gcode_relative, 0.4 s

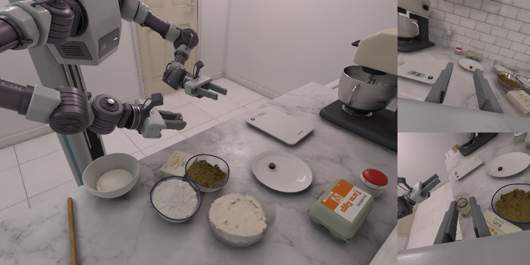R 448 -290 152, 69 60 -40, 56 -80 -23, 25. L 552 -67 134, 82 -58 0, -58 -82 0, 44. Camera 564 -879 542, -9 81 -58, 99 12 1

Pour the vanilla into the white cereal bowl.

T1 G91 G1 X-79.1 Y-58.5 Z-9.4 A6.0 B3.7 C-9.6 S21.1
T2 G91 G1 X0.1 Y0.8 Z-0.2
